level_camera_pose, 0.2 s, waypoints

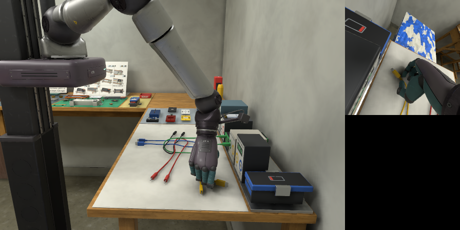R 112 376 619, 11 97 20, -25 22 -94, 3, tips 18 34 106, 18 60 107, 6 44 70, -10 41 63, -21 39 57. Base. Camera 377, 0 27 96, 100 0 0
R528594405511597520475522406003t500500500i500500500m500500500r500500500l500500500 B500500500

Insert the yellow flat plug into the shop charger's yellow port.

R528594405511597520475522406006t500499500i500503500m500500502r500500502l500500502
